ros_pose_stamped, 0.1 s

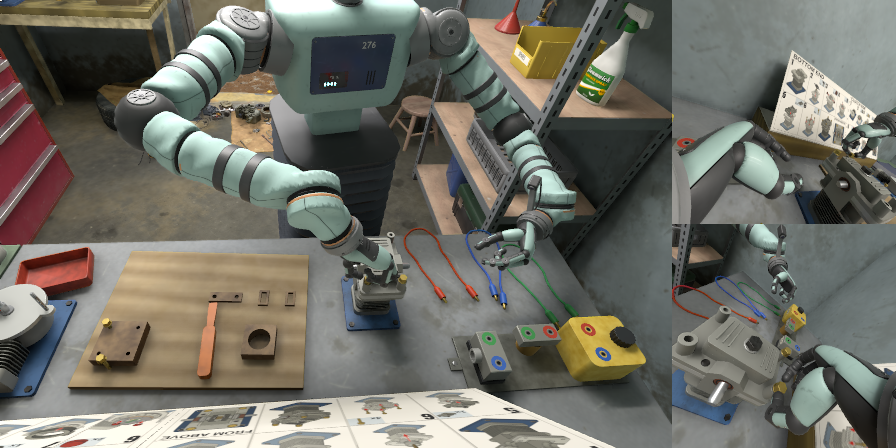R 547 -105 159, -1 -1 -100, 47 88 -2, 8, tips 15 25 90, 15 55 92, 6 37 62. L 542 135 157, -20 -95 -26, -98 21 0, 12, tips 13 -22 104, 13 -56 105, 5 -37 62. Base. Camera 871 -292 678, -65 24 -72, 29 96 6
right_pose: {position: {x: 0.5474, y: -0.1047, z: 0.1591}, orientation: {x: -0.241, y: -0.970, z: 0.008, w: 0.001}}
right_gripper: {position: 0.0083}
right_thumb: {thumb_x: 0.0149, thumb_y: 0.0247, thumb_z: 0.0902}
right_index: {index_x: 0.0151, index_y: 0.0546, index_z: 0.0920}
right_middle: {middle_x: 0.0057, middle_y: 0.0367, middle_z: 0.0618}
left_pose: {position: {x: 0.5416, y: 0.1352, z: 0.1567}, orientation: {x: 0.500, y: -0.616, z: 0.383, w: 0.473}}
left_gripper: {position: 0.0116}
left_thumb: {thumb_x: 0.0127, thumb_y: -0.0223, thumb_z: 0.1042}
left_index: {index_x: 0.0129, index_y: -0.0564, index_z: 0.1053}
left_middle: {middle_x: 0.0055, middle_y: -0.0366, middle_z: 0.0624}
base: {forward: 0.0000, left: 0.0000, turn_left: 0.000}

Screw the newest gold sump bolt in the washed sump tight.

right_pose: {position: {x: 0.5476, y: -0.1035, z: 0.1595}, orientation: {x: -0.048, y: -0.999, z: 0.001, w: 0.003}}
right_gripper: {position: 0.0014}
right_thumb: {thumb_x: 0.0149, thumb_y: 0.0297, thumb_z: 0.0902}
right_index: {index_x: 0.0151, index_y: 0.0495, index_z: 0.0919}
right_middle: {middle_x: 0.0057, middle_y: 0.0367, middle_z: 0.0617}
left_pose: {position: {x: 0.5415, y: 0.1352, z: 0.1566}, orientation: {x: 0.500, y: -0.616, z: 0.383, w: 0.474}}
left_gripper: {position: 0.0119}
left_thumb: {thumb_x: 0.0129, thumb_y: -0.0224, thumb_z: 0.1044}
left_index: {index_x: 0.0125, index_y: -0.0560, index_z: 0.1051}
left_middle: {middle_x: 0.0054, middle_y: -0.0366, middle_z: 0.0626}
